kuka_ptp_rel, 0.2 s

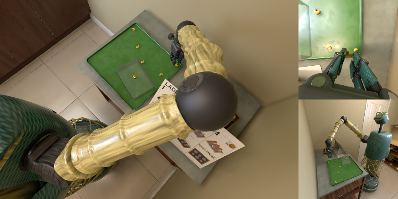R joints 143 36 11 101 133 51 -29, 736 -411 113, 1 1 -100, 75 -66 0, 21. Torso joints 598. Base. Camera 225 -447 930, 27 8 -96, 42 -91 4

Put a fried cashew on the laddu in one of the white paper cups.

PTP_REL {A1 1.67, A2 1.32, A3 -3.06, A4 0.02, A5 0.62, A6 -0.34, A7 5.06}
GRIP(15.6)
